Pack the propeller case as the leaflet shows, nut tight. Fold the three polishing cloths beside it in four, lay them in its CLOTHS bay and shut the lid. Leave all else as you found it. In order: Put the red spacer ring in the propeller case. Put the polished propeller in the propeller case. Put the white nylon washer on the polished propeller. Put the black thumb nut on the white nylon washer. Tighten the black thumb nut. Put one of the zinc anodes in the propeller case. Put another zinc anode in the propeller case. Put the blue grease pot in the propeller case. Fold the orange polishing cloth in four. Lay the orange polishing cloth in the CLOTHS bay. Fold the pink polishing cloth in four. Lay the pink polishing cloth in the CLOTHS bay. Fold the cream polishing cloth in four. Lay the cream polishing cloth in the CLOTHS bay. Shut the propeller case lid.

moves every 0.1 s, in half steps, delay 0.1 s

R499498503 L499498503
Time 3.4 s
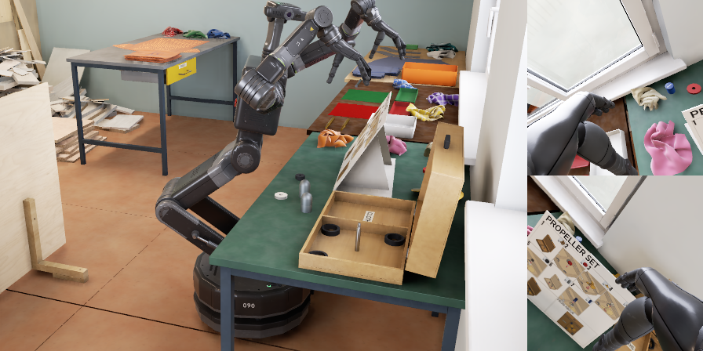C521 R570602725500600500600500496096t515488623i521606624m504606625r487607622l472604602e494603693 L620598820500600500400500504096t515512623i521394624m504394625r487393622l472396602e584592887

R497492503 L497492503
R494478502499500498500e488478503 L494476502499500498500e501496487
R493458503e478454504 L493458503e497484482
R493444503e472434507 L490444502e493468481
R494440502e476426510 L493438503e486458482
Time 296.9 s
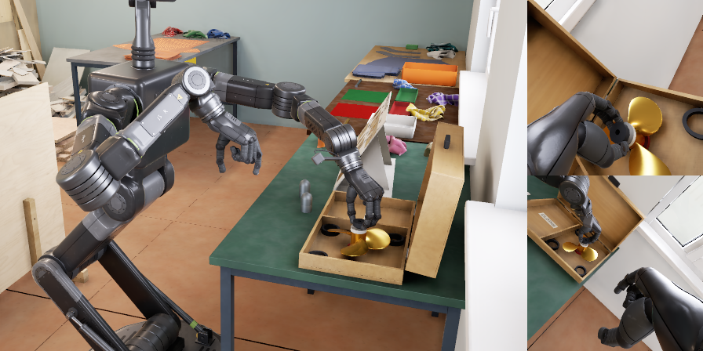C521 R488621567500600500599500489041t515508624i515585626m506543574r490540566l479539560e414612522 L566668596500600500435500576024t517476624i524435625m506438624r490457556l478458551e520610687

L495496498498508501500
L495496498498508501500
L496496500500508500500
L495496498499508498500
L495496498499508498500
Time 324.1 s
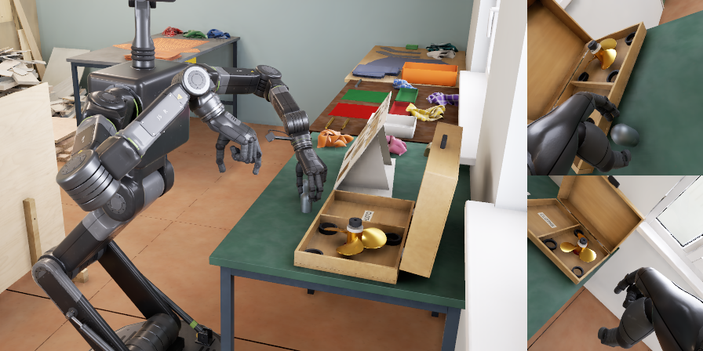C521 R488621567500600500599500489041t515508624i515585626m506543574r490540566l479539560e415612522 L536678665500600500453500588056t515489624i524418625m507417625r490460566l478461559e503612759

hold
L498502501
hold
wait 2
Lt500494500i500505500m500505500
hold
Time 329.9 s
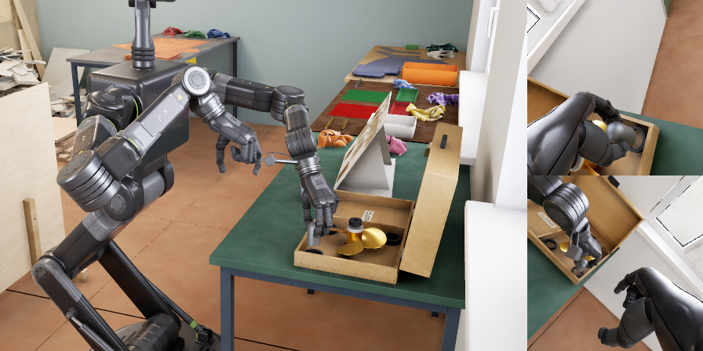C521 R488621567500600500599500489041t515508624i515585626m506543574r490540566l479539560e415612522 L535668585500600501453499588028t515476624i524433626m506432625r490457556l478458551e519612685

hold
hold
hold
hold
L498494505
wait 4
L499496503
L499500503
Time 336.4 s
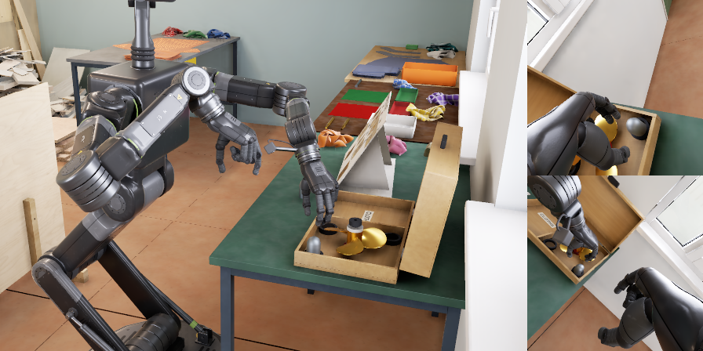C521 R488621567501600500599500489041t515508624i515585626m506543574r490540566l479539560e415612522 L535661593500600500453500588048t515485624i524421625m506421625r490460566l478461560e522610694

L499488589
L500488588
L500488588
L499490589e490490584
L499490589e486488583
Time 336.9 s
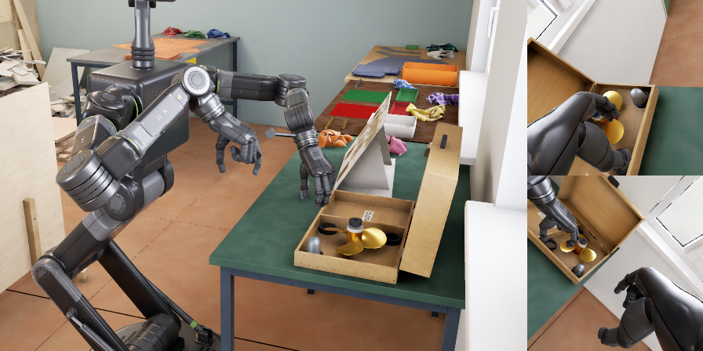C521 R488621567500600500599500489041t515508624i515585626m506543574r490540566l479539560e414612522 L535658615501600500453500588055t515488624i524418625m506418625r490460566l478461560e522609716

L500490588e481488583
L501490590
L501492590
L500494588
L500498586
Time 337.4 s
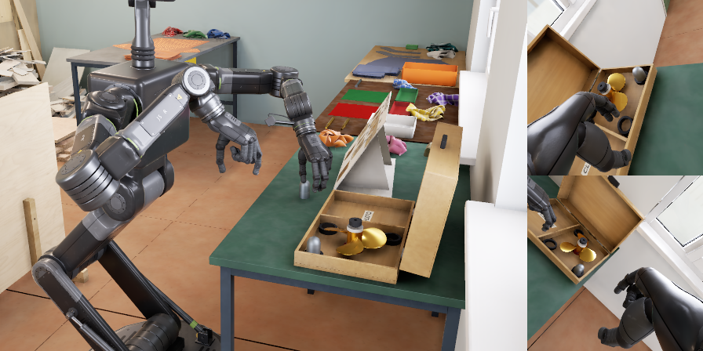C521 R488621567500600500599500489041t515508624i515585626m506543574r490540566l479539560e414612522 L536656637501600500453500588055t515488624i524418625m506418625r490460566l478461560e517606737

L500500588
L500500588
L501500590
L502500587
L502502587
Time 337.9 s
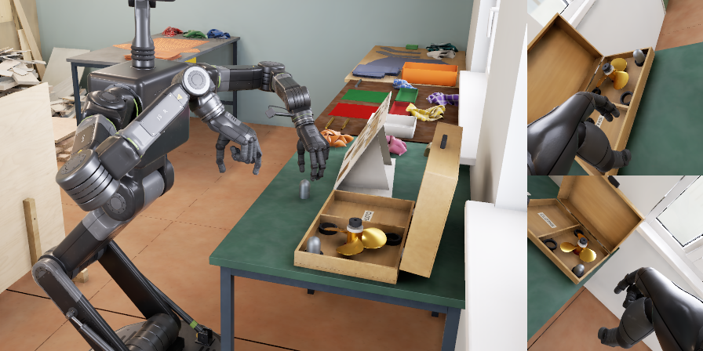C521 R488621567500600500599500489041t515508624i515585626m506543574r490540566l479539560e414612522 L536657659500600500453500588055t515488624i524418625m506418625r490460566l478461560e506606757

L500502588
L500502588
L501504585
L501508579
L502522566
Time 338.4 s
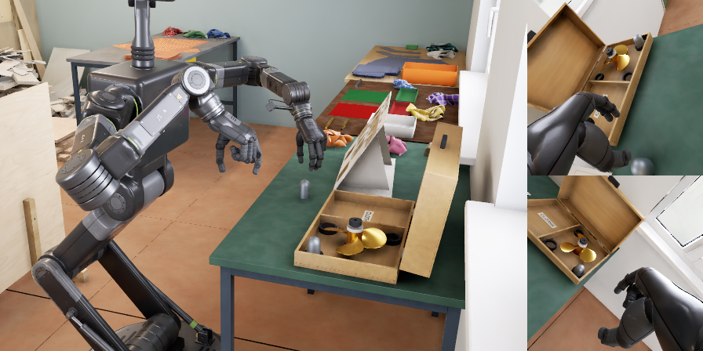C521 R488621567501600500599499489041t515508624i515585626m506543574r490540566l479539560e414612522 L536657681500600500453500588055t515488624i524418625m506418625r490460566l478461560e491604772

L501540547
L500560526
L500572511
L499576503
L500568500
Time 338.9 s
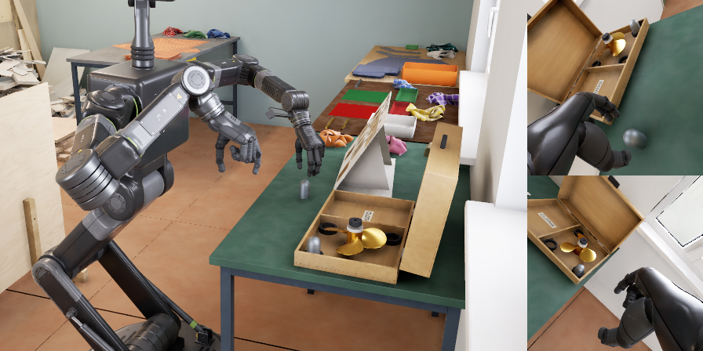C521 R488621568501600500599499489041t515508624i515585626m506543574r490540566l479539560e414612522 L537669692500600500453500588055t515488624i524418625m506418625r490460566l478461560e484605777

L500556500e515504490
L499536498500500500500e510502494
L500516500
L497506499
hold
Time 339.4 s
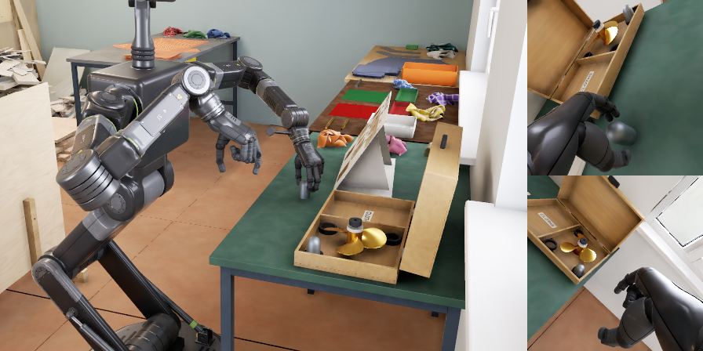C521 R488621567501600500599499489041t515508624i515585626m506543574r490540566l479539560e415612522 L537681692500600500453500588055t515488624i524418625m506418625r490460566l478461560e487607775

hold
hold
hold
L499498498
L501500497
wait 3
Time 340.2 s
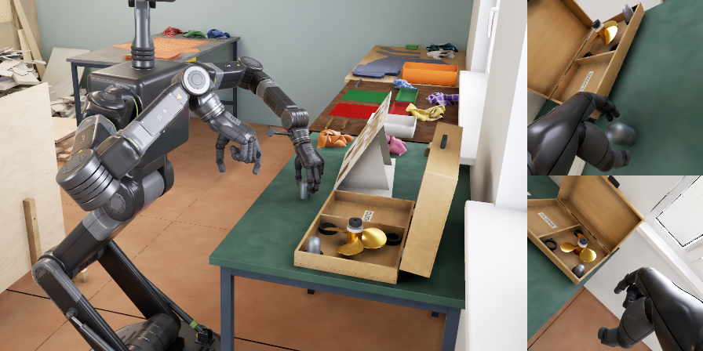C521 R488621567501600500599499489041t515508624i515585626m506543574r490540566l479539560e415612522 L537682691500600500453500588055t515488624i524418625m506418625r490460566l478461560e487607775

Lt500495500i500503500m500503500
Lt500494500i500505500m500505500
Lt500494500i500505500
Lt500496500i500505500m500505500
Lt500496500i500505500m500505500
Li500505500m500505500
Lt500497500i500505500m500505500
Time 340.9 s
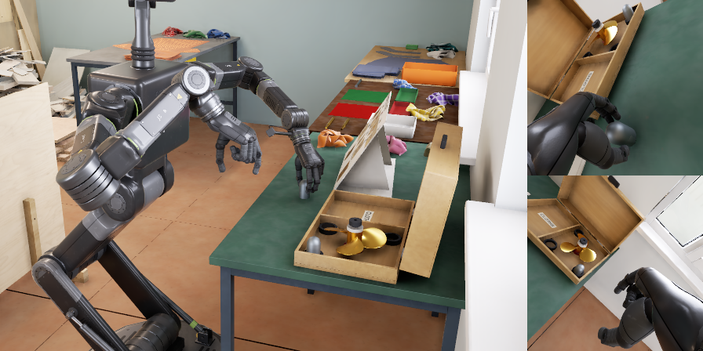C521 R488621567501600500599499489041t515508624i515585626m506543574r490540566l479539560e415612522 L537682691500600500453500588042t515482624i524425625m506424625r490460566l478461560e487607775

Lt500496500i500505500m500505500
Li500505500m500505500
Lt500501500i500505500m500505500
L499498498i500502500m500505500
Lt500499500i500501500m500501500
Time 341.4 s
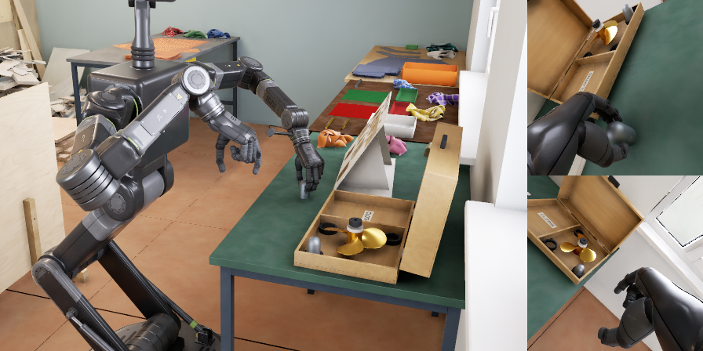C521 R488621567501600500599499489041t515508624i515585626m506543574r490540566l479539560e415612522 L537682691500600500453500588032t515479625i524432626m506432625r490460566l478461560e487607775

Lt500490498i499503499m500502499r500500499l501499499
Lt501483497i499506499m500504498r500500497l501499497
Li499506498
Li499507498m500506498r500500497
Lr500500497l500500498
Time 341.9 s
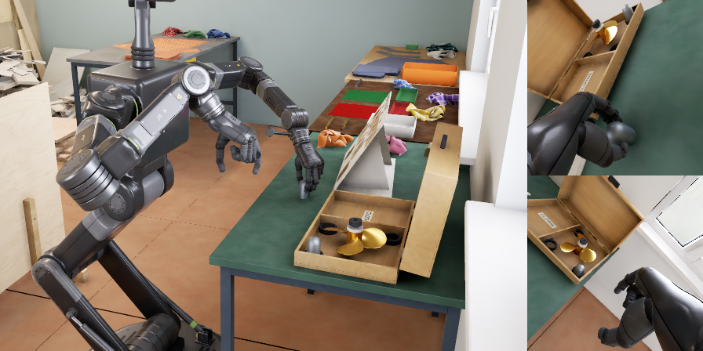C521 R488621568501600500599499489041t515508624i515585626m506543574r490540566l479539560e415612522 L537682691500600500453500588029t515477624i524433625m507433625r490460563l479460557e487607775

Ll501500498
Lt501485497r500500497l501499498
Lm499507498r500500497l500499498
L499486498t501484496i499508498l500500498
L500470500r500499497l500500498
L501446497t502483496m500508497l500499498
L499426498t502481496i499510498l500499498
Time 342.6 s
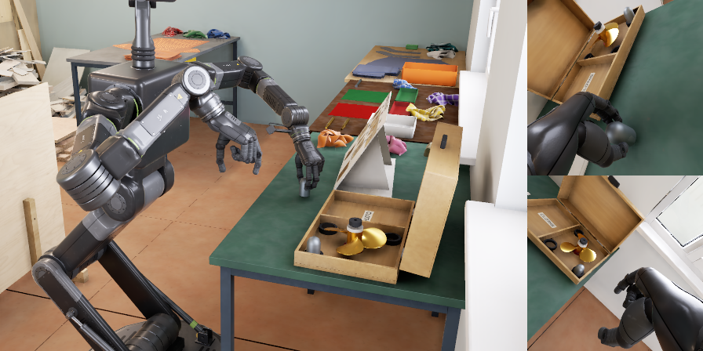C521 R488621567500600500599500489041t515508624i515585626m506543574r490540566l479539560e414612522 L537679691500600500453500588029t515477624i524433625m506433625r490459558l479460553e486607775

L501420491m500509496r499499499
L502430482l500499499
L505446464r499499499
L509460447
L512476433
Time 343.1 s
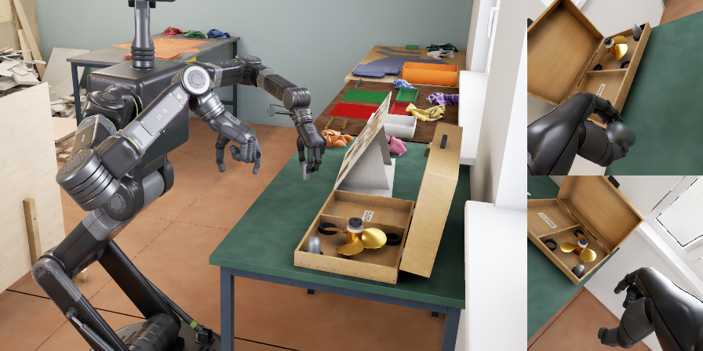C521 R488621568501600500599499489041t515508624i515585626m506543574r490540566l479539560e415612522 L537663687500600500453500588029t515477625i524433626m506433625r490458556l478458551e487604775

L515486423
L513492419
L513492418e559502442
L513490418e556502439
L513490419e552502436
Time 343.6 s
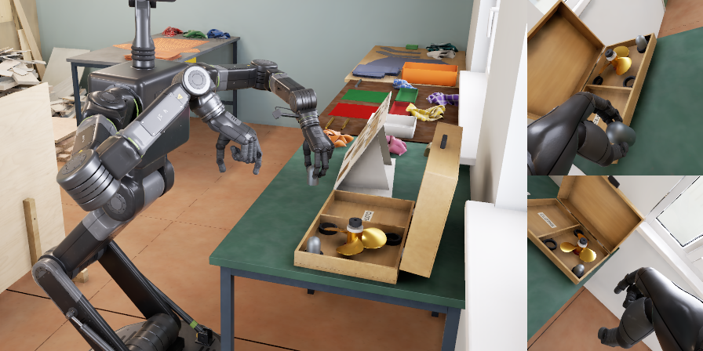C521 R488621567500600500599500489041t515508624i515585626m506543574r490540566l479539560e415612522 L541661667499600500453499588029t515477625i524433626m506433625r490458556l478458551e501606763

L513492419e550500435
L513492419
L513490419
L513490419
L511492420
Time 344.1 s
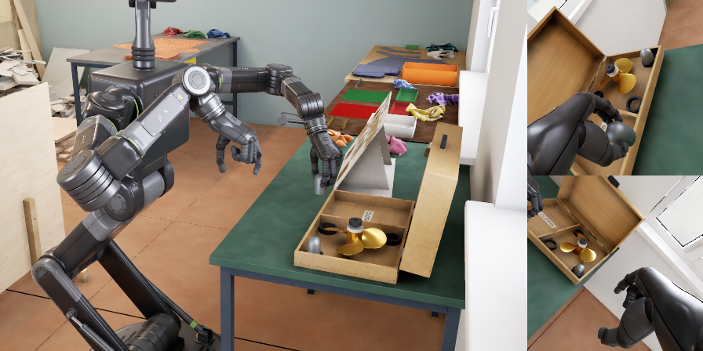C521 R488621567500600500599500489041t515508624i515585626m506543574r490540566l479539560e415612522 L545659647499600501453499588029t515477625i524433626m506433625r490458556l478458551e513607746

L511492420
L510496427
L510504434
L507518448
L506530465
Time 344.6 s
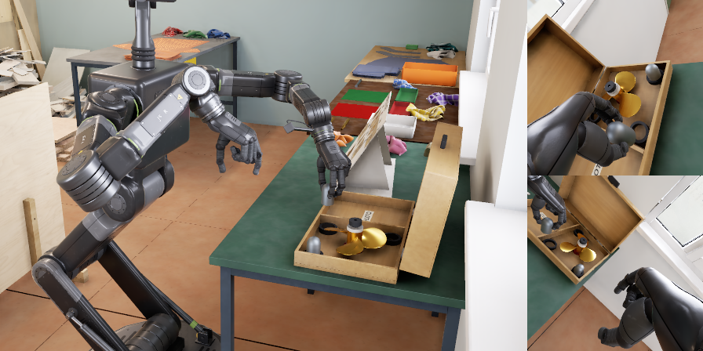C521 R488621567500600500599500489041t515508624i515585626m506543574r490540566l479539560e415612522 L548660628499600500453499588029t515477625i524433626m506433625r490458556l478458551e520608728

L502534482
L502528493e500510489
L499516498e500504494
L500504500e500498500
Lt501481495i498510497m500508497r500499500
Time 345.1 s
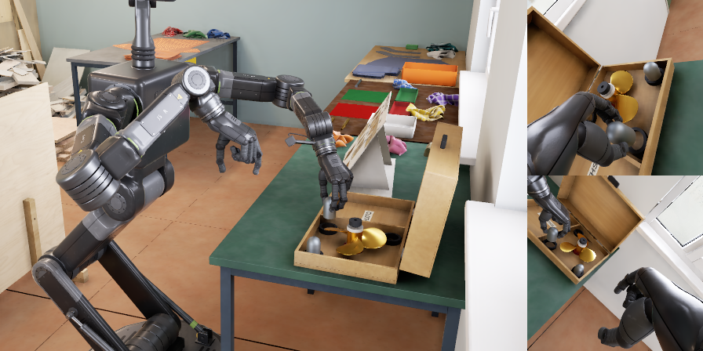C521 R488621567500600500599500489041t515508624i515585626m506543574r490540566l479539560e414612522 L549668624500600500453500588029t515477625i524433626m506433625r490458556l478458551e521611722

hold
L499494503
hold
hold
L498494505
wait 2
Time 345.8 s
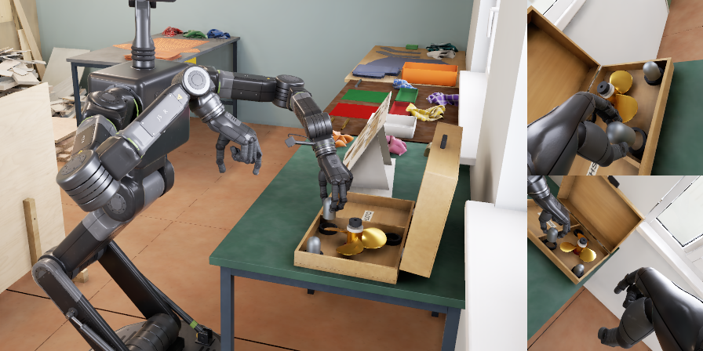C521 R488621567500600500599500489041t515508624i515585626m506543574r490540566l479539560e414612522 L549668624500600500453500588029t515477625i524433626m506433625r490457556l478458551e521611722

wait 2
L499498503
L498502501
L498504501
L496506501
L497506503
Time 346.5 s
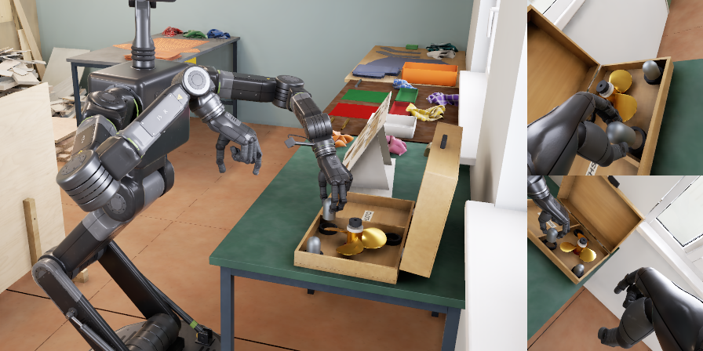C521 R488621567500600500599500489041t515508624i515585626m506543574r490540566l479539560e414612522 L549669624500600500453500588029t515477625i524433626m506433625r490457556l478458551e521612722

L497508503
L498506501
L498508501
L498506501
L499506503
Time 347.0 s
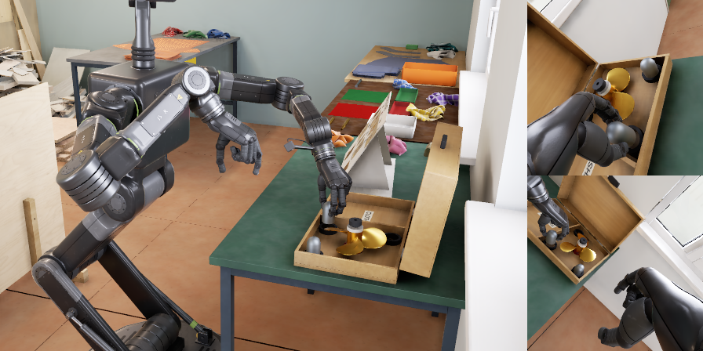C521 R488621567500600500599500489041t515508624i515585626m506543574r490540566l479539560e414612522 L548671624500600500453500588029t515477625i524433626m506433625r490457556l478458551e521613722

L499506503
L499506503
L498506501
L498506501
L499508503
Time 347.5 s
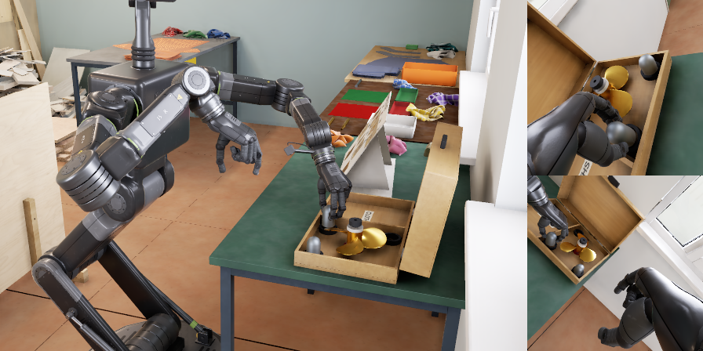C521 R488621567500600500599500489041t515508624i515585626m506543574r490540566l479539560e414612522 L548674624500600500453500588029t515477625i524433626m506433625r490457556l478458551e521615722

L499506503
L499506503
L499506503
L499506503
L498506501
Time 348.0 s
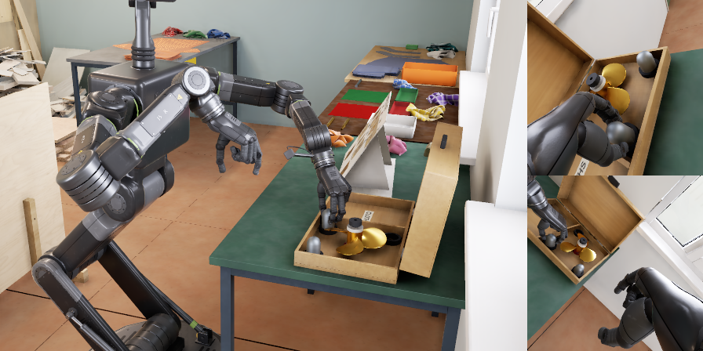C521 R488621567500600500599500489041t515508624i515585626m506543574r490540566l479539560e414612522 L548677624500600500453500588029t515477625i524433626m506433625r490457556l478458551e520616721

L498506501
L499506503
L499502503
L499504503
L499496503
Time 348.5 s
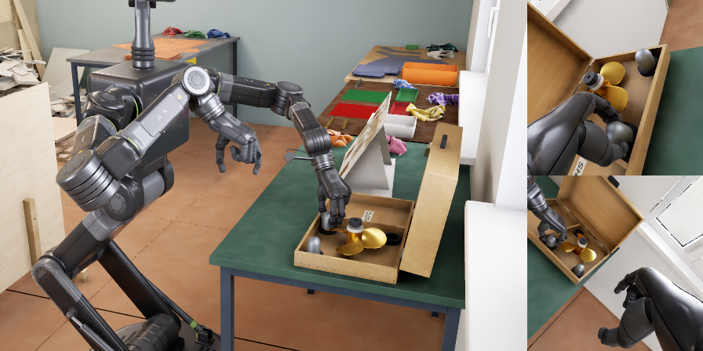C521 R488621567501600500599499489041t515508624i515585626m506543574r490540566l479539560e414612522 L548679624500600500453500588028t515477625i524433625m506433625r490457556l478458551e520617721

hold
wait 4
L499498503t500487497i499506498m500505498
Lt500497500i500501500m500501500
Lt500501500i500499500m500499500
Lt500502500i500499500m500499500
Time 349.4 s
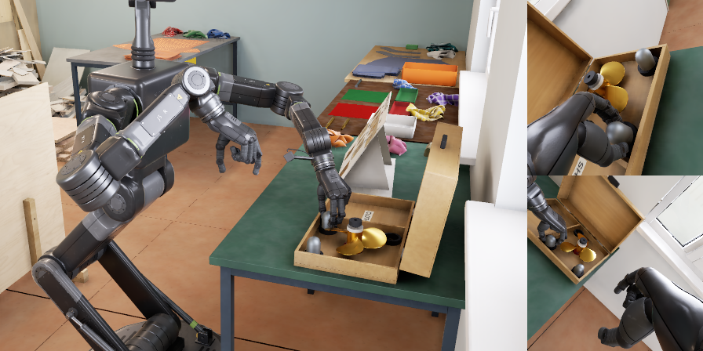C521 R488621567501600500599499489041t515508624i515585626m506543574r490540566l479539560e414612522 L548679624500600500453500588031t515478625i524432626m506432625r490457556l478458551e520617721

Lt500502500i500498500m500498500
Lt500502500i500498500m500498500
Lt500505500i500493500m500493500r500501502l500501501
Lt500503500r500502504l501502505
Lr500501503l500501503
Lr500501506l501502505
Lt500499500l500501504
